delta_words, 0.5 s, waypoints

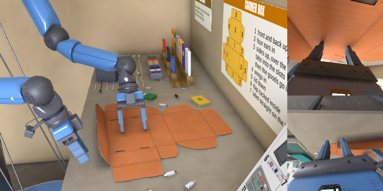R -202 495 748, 37 93 6, -25 4 97, 35. L -69 537 963, 7 84 -53, 99 0 13, 69. Base. Camera 557, -2 40 92, 100 6 0

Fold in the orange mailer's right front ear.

R right 70 down 32 away 20 tipaway 1 cw 6 tipleft 10 L left 5 down 15 near 1 tipaway 1 open 1 B500500500
